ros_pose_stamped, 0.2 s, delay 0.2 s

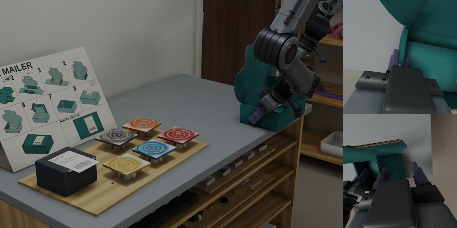R 313 -71 966, 40 21 -89, 3 -98 -21, 64. L 301 161 868, 61 2 -79, 4 -100 1, 13. Base. Camera -554 1672 1548, 59 -72 -36, -77 -63 1
right_pose: {position: {x: 0.3132, y: -0.0711, z: 0.9661}, orientation: {x: -0.973, y: 0.005, z: -0.203, w: 0.106}}
right_gripper: {position: 0.0642}
left_pose: {position: {x: 0.3012, y: 0.1606, z: 0.8680}, orientation: {x: -0.946, y: -0.020, z: -0.324, w: 0.004}}
left_gripper: {position: 0.0130}
base: {forward: 0.0000, left: 0.0000, turn_left: 0.000}

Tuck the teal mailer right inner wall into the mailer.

right_pose: {position: {x: 0.3107, y: -0.0424, z: 0.9384}, orientation: {x: -0.969, y: -0.001, z: -0.234, w: 0.074}}
right_gripper: {position: 0.0645}
left_pose: {position: {x: 0.3006, y: 0.1605, z: 0.8650}, orientation: {x: -0.945, y: -0.020, z: -0.326, w: 0.005}}
left_gripper: {position: 0.0067}
base: {forward: 0.0001, left: 0.0000, turn_left: 0.000}
